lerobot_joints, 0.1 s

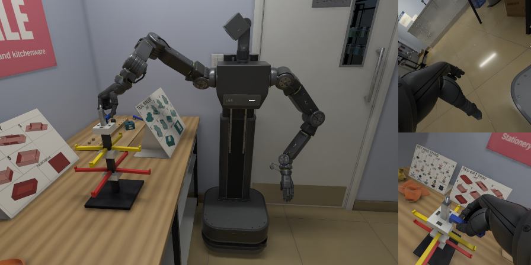R joints -32 134 17 82 -92 63 -65, 585 -505 1114, 38 4 -92, 7 -100 -1, 7, tips 14 28 104, 18 48 105, 4 47 105, -8 34 55, -18 33 50. L joints -14 46 -67 82 -59 -39 123, 171 268 491, 0 0 -100, -100 0 0, 81, tips 13 10 103, 18 -89 104, 3 -90 105, -11 -90 102, -24 -88 86. Torso joints 692. Base. Camera 1354 -103 1386, -91 -9 -39, -9 100 -2
{"right_j1.pos": -31.7, "right_j2.pos": 134.0, "right_j3.pos": 17.3, "right_j4.pos": 82.0, "right_j5.pos": -92.3, "right_j6.pos": 63.0, "right_j7.pos": -64.7, "right_grip.pos": 9, "right_thumb_x.pos": 13.6, "right_thumb_y.pos": 27.5, "right_thumb_z.pos": 104.2, "right_index_x.pos": 18.2, "right_index_y.pos": 47.9, "right_index_z.pos": 105.5, "right_middle_x.pos": 4.0, "right_middle_y.pos": 47.0, "right_middle_z.pos": 104.9, "right_ring_x.pos": -8.5, "right_ring_y.pos": 33.5, "right_ring_z.pos": 55.0, "right_little_x.pos": -18.2, "right_little_y.pos": 32.6, "right_little_z.pos": 49.6, "left_j1.pos": -14.2, "left_j2.pos": 46.1, "left_j3.pos": -67.1, "left_j4.pos": 82.0, "left_j5.pos": -58.6, "left_j6.pos": -39.3, "left_j7.pos": 123.1, "left_grip.pos": 100, "left_thumb_x.pos": 12.6, "left_thumb_y.pos": 10.4, "left_thumb_z.pos": 103.3, "left_index_x.pos": 17.7, "left_index_y.pos": -89.0, "left_index_z.pos": 104.3, "left_middle_x.pos": 3.4, "left_middle_y.pos": -89.5, "left_middle_z.pos": 105.3, "left_ring_x.pos": -10.6, "left_ring_y.pos": -90.1, "left_ring_z.pos": 102.1, "left_little_x.pos": -23.7, "left_little_y.pos": -87.9, "left_little_z.pos": 85.7, "t1.pos": 692.1, "forward.pos": 0.0, "left.pos": 0.0, "turn_left.pos": 0.0}

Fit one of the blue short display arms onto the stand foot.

{"right_j1.pos": -32.4, "right_j2.pos": 133.9, "right_j3.pos": 17.0, "right_j4.pos": 82.7, "right_j5.pos": -93.0, "right_j6.pos": 62.3, "right_j7.pos": -63.5, "right_grip.pos": 0, "right_thumb_x.pos": 14.1, "right_thumb_y.pos": 41.0, "right_thumb_z.pos": 99.9, "right_index_x.pos": 17.6, "right_index_y.pos": 42.4, "right_index_z.pos": 103.9, "right_middle_x.pos": 4.1, "right_middle_y.pos": 40.7, "right_middle_z.pos": 101.7, "right_ring_x.pos": -8.3, "right_ring_y.pos": 33.7, "right_ring_z.pos": 55.7, "right_little_x.pos": -18.0, "right_little_y.pos": 32.7, "right_little_z.pos": 49.6, "left_j1.pos": -14.2, "left_j2.pos": 46.1, "left_j3.pos": -67.1, "left_j4.pos": 82.0, "left_j5.pos": -58.6, "left_j6.pos": -39.3, "left_j7.pos": 123.0, "left_grip.pos": 100, "left_thumb_x.pos": 12.6, "left_thumb_y.pos": 10.3, "left_thumb_z.pos": 103.3, "left_index_x.pos": 17.8, "left_index_y.pos": -89.0, "left_index_z.pos": 104.3, "left_middle_x.pos": 3.4, "left_middle_y.pos": -89.5, "left_middle_z.pos": 105.3, "left_ring_x.pos": -10.6, "left_ring_y.pos": -90.1, "left_ring_z.pos": 102.1, "left_little_x.pos": -23.7, "left_little_y.pos": -87.8, "left_little_z.pos": 85.8, "t1.pos": 692.1, "forward.pos": 0.1, "left.pos": 0.0, "turn_left.pos": 0.0}
